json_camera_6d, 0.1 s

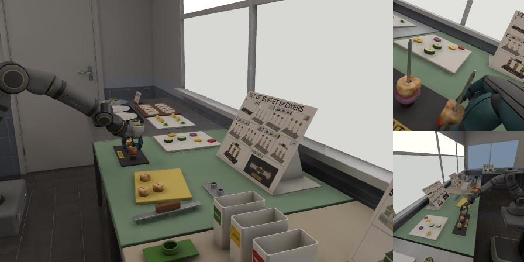R -254 69 1395, -13 78 62, 94 -10 32, 25, tips 12 13 105, 12 66 105, 5 36 61. Base. Camera 473, -1 -97 -25
{"arm": {"position": [-0.254, 0.069, 1.395], "rotation": [-0.310, -0.620, 0.720, 0.942, -0.100, 0.320], "gripper": 0.025, "thumb": [0.012, 0.013, 0.105], "index": [0.012, 0.066, 0.105], "middle": [0.005, 0.036, 0.061]}, "base": [0.000, 0.000, 0.000]}

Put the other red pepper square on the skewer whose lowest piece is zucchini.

{"arm": {"position": [-0.254, 0.062, 1.392], "rotation": [-0.310, -0.620, 0.720, 0.942, -0.100, 0.320], "gripper": 0.028, "thumb": [0.012, 0.012, 0.105], "index": [0.012, 0.068, 0.105], "middle": [0.005, 0.036, 0.062]}, "base": [0.000, 0.000, 0.000]}
